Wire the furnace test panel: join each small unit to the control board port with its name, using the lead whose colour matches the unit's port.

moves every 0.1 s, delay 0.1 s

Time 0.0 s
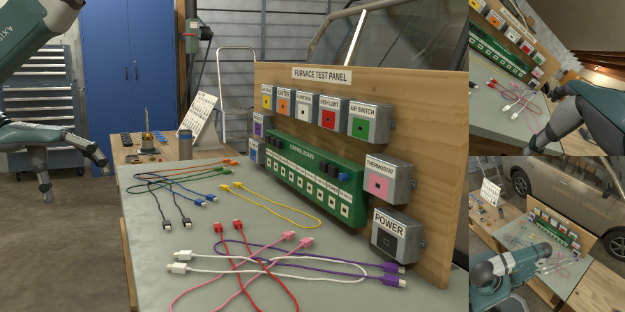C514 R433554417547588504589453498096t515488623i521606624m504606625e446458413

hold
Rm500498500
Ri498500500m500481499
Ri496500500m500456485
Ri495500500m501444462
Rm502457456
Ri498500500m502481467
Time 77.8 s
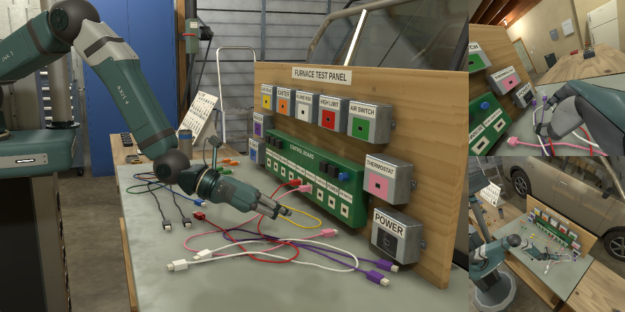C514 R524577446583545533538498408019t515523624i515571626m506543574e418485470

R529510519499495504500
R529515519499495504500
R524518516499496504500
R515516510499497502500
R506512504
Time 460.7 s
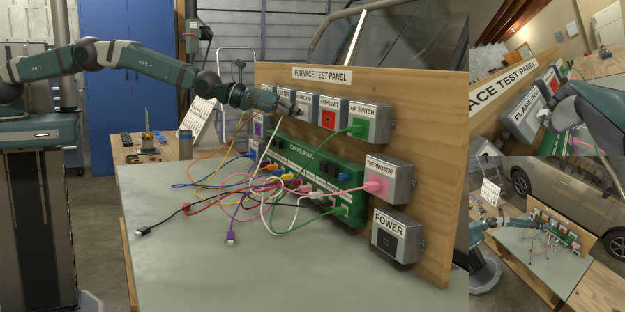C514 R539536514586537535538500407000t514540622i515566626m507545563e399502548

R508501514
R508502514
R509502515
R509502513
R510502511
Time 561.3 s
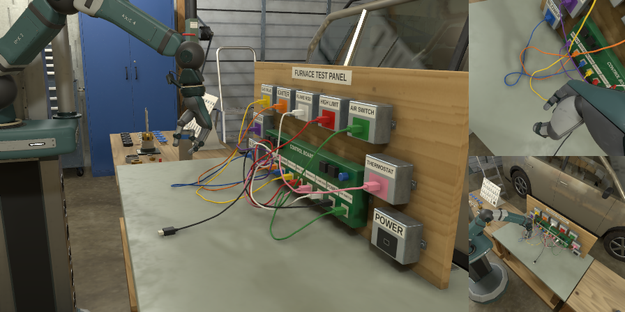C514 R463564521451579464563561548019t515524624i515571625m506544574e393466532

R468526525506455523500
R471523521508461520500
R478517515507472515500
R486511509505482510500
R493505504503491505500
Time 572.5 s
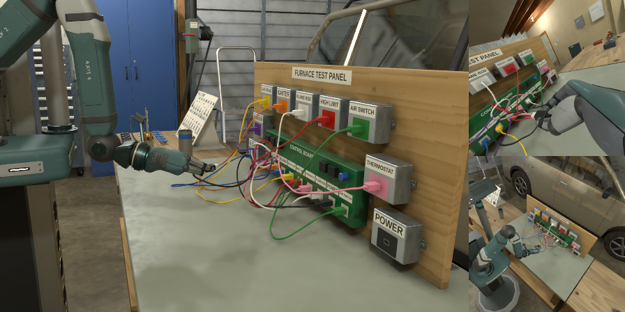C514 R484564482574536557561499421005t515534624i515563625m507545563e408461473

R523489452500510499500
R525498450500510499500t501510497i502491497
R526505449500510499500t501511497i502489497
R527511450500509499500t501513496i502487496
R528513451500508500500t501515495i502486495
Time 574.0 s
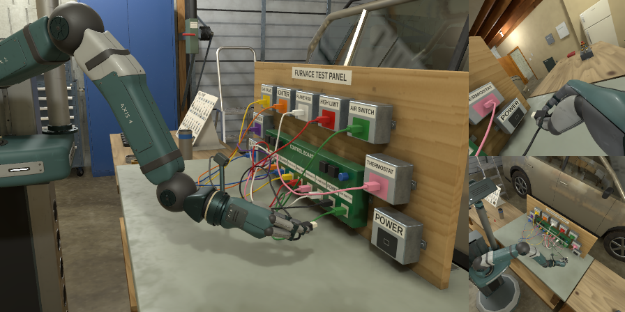C514 R533579423589533531534499406004t515535624i516562625m507545563e428496450

R535515498
R533513501500498499500
R530510503
R528508505500498500500
R523506505
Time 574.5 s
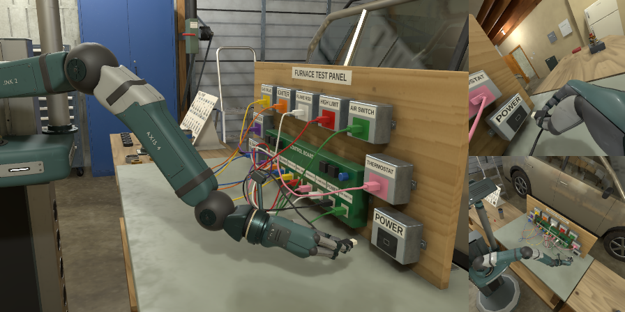C514 R551586423588532534536498407004t515535624i516562625m507545563e433513451

R519505505500499500500
R512503504500499500500t501514495i501486495
R507501502t501509498i501491498
R503500501t501507498i501493498
R502500500
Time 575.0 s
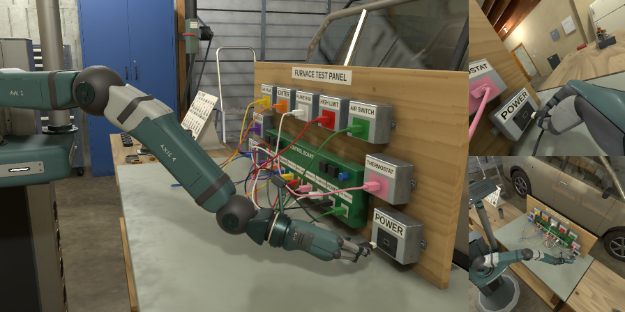C514 R558588425588533535538498408004t515535624i515563625m507545563e434520452

hold
R501500500
hold
hold
hold
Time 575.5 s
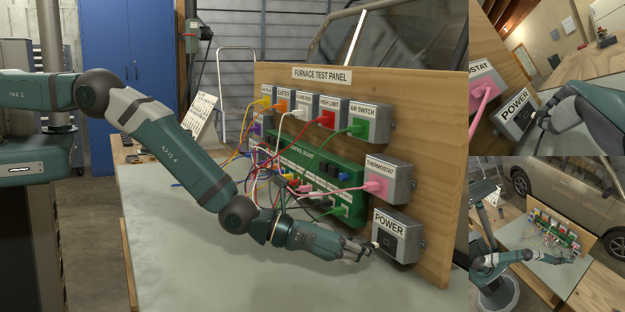C514 R559588425587533536538498408005t515535624i516563625m507545563e434520452

R502498501500500502500
R506497502501499504500
R508496503501499505500
R508498502501499505500
R507498501
R504499501
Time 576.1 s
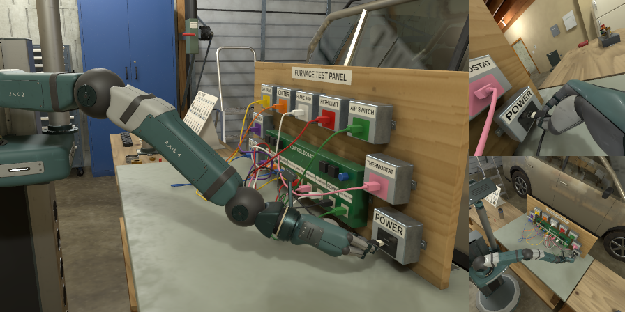C514 R562587426585538537539502408005t515535624i516563625m507545563e434520453

R503499501
R503499501
R504500501
R503500501
R502500500500500500500
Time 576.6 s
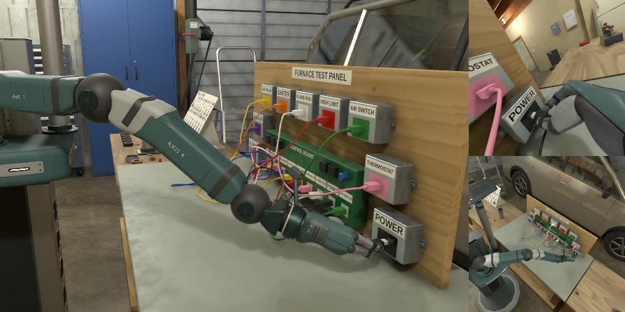C514 R564587427584538538540502408005t515535624i516563625m507545563e435523453

hold
hold
R501499500
R503499501t501510497i501490497
R503499501t501512497i502489497
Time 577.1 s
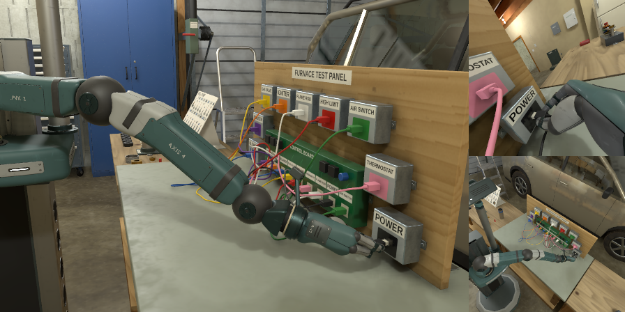C514 R565587427584538538540502408005t515534624i516563625m507545563e435524453

R503499502t501513496i502487496
R503499502t502515495i502485495
R503500502t503516494i503484494
R503500503500500500500t503517494i503483494
R502500504
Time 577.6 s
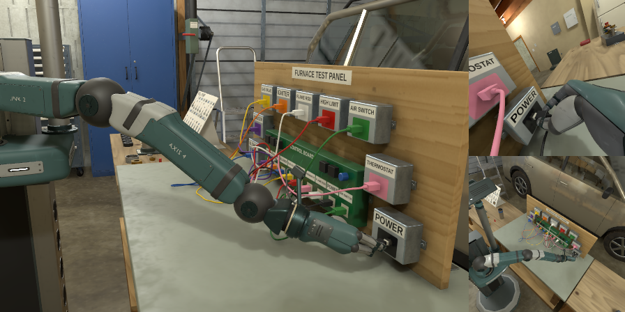C514 R565587427584539538540503408004t514535624i516563625m507545563e435525453

R502500505500499500500
R502500505
R502500506
R503500506
hold
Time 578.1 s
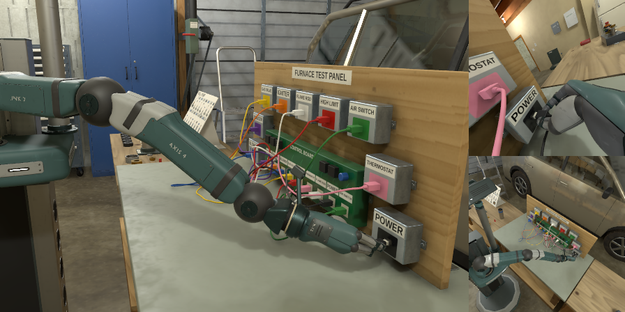C514 R565587428584539538540503408003t514536624i515563625m507545563e435524454

hold
R502500505
hold
Rt503521492i504478492
R502499507t505533483i507466483m500499501
R501499509t506540477i508460477
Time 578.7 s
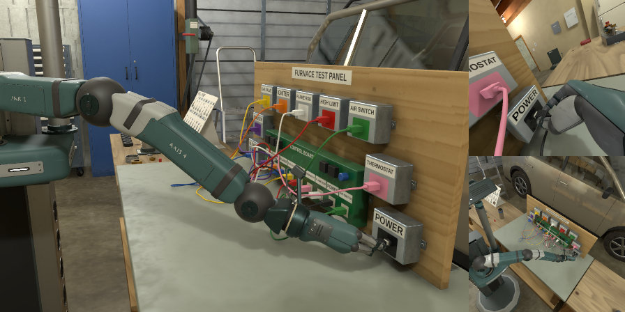C514 R565587428584539538540503409003t515536624i515563625m507545563e435524454

Ri508459477
Ri509459477m500500499
R502499509499499500500
R503499510i509458476
R504500511
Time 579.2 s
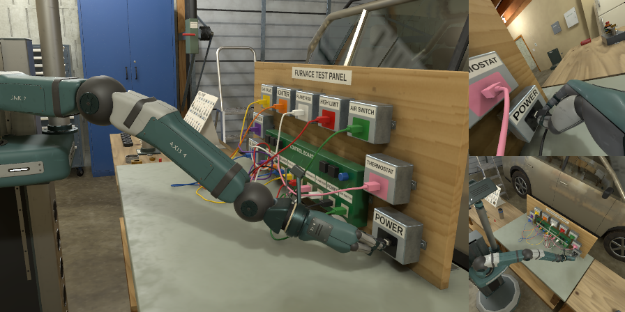C514 R565586428584539538541503409001t515538623i515564625m507545563e435524454

R505500512500499500500
R506501513
R507501513500498500500
R507501513
R508501514
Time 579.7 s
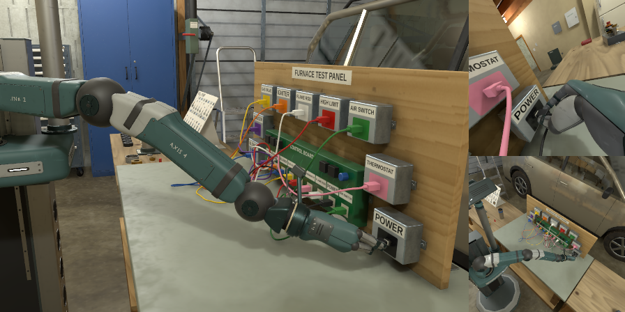C514 R566586429584539539541502409001t515539623i515565625m507545562e435525454

R509501515
R509501515
R508502515
R507502514
R508502513
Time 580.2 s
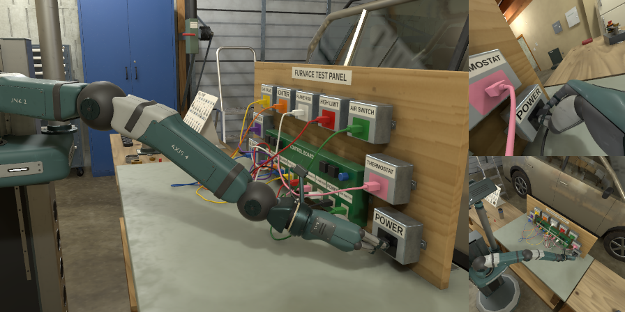C514 R567586429584539539541503409000t514540622i515566625m507545562e435527454

R508502511
R509500511
R509499512
R509499514
R508499516500498499500
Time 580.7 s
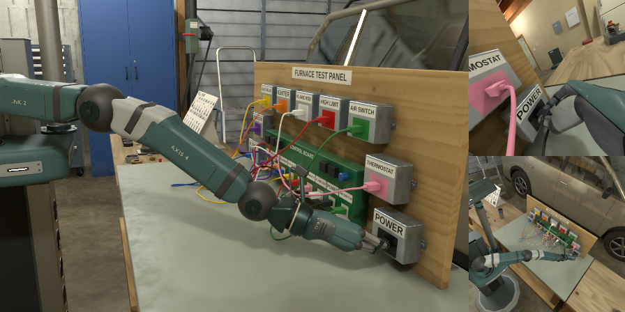C514 R567586429583539539541503409000t514540622i515566625m507545562e435527454

R509501517
R509502515
R506502512
R503501508499499500500
R501500505
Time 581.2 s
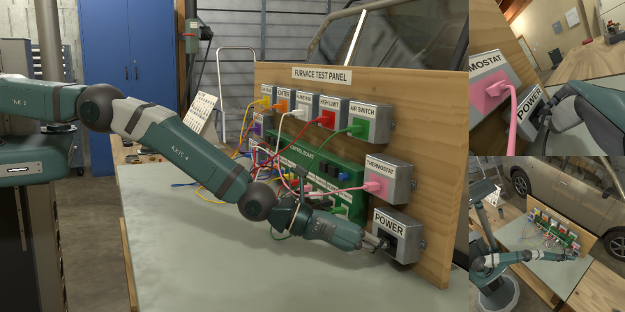C514 R567586429584538539541502409000t514541622i515567625m507545562e435527454

R499499504500500500500
R499499504
R499499504
R499499504
hold
R499499503t506535480i509457478
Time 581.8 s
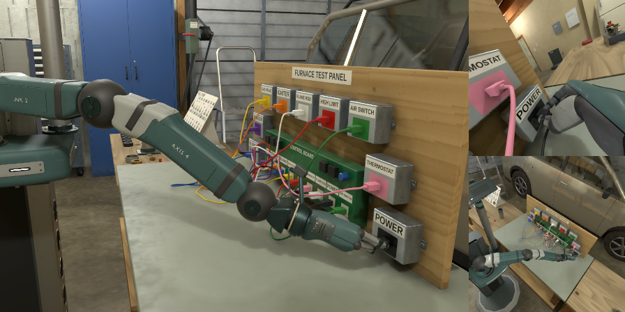C514 R567586429584539539541502409000t514540622i515566625m507545562e435525454

Rt505525488i507465485m500500503
Rt502504498i503485496m500499506
R497497503t501488501i501500500m500499510
R494494503t500486501i500503500m500499506
R487489502500500500500t500486501m499500504
R480485499500501500500t500491501i500502500m499500504
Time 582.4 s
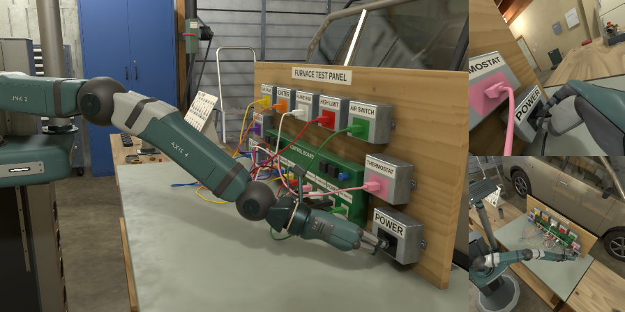C514 R565585429584539538541502409013t515529624i515570626m507543571e435520454

R469483495500502500500t500497501m500500503
R458482493500503500500t500499500
R448482491500503500500
R442483492500504501500
R441483498499503501500
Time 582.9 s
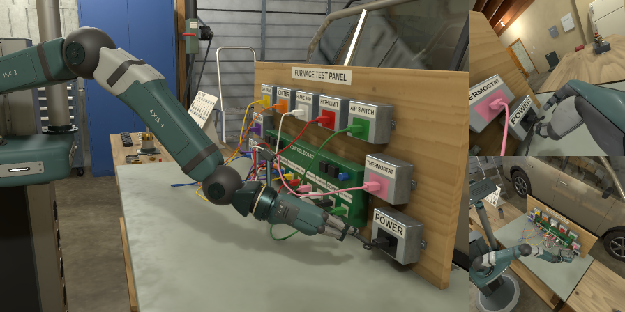C514 R544576425586538535537502407018t515523624i515570626m507543574e428493452

R442483506498501501500
R446483519495498501500
R450484531493496501500
R454484541492493501500
R456484546492492501500
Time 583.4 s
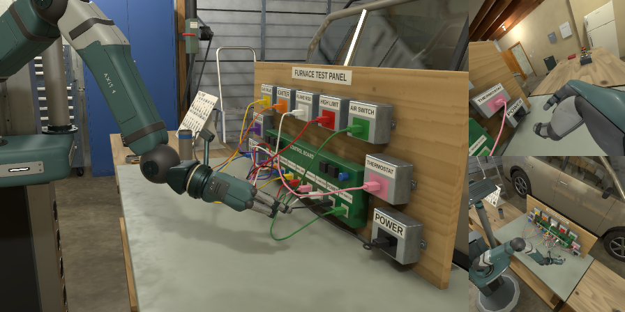C514 R518568431585541533537496407019t515523624i515570626m507543574e418475454

R456483547491491501500
R456483548491491501500
R459485545492491501500
R464487541493491501500
R475491531494493500500
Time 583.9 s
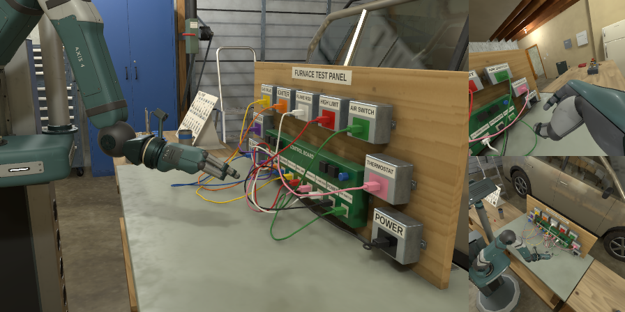C514 R493559455578549538552482416019t515523624i515570626m507543574e404458465

R485494520496495500500
R493497511
R497499506
R499499503
hold
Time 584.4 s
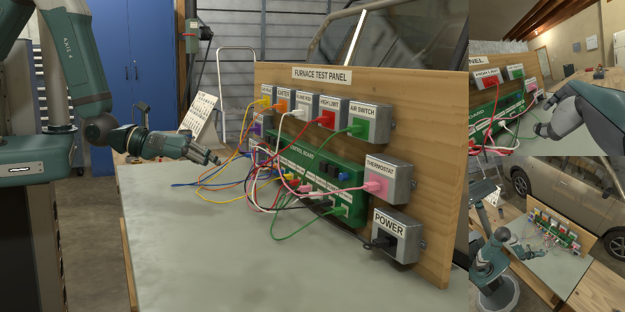C514 R486557463576551540556479420019t515523624i515570626m507543574e401455468

R500500501
R500500501
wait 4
R500500501
hold
hold
hold
B497500500
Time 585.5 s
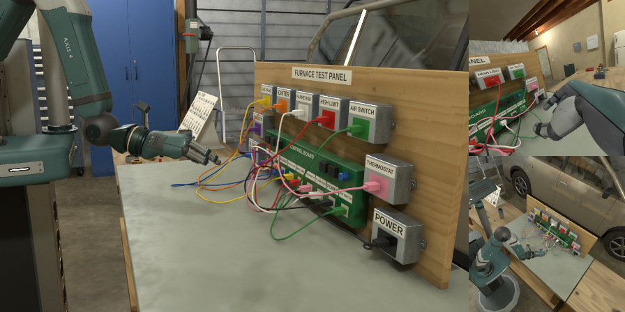C514 R486557463576551541557479421019t515523624i515571626m507543574e401455468

B487500500
B473500500
B459500501
B448500502
B441500502
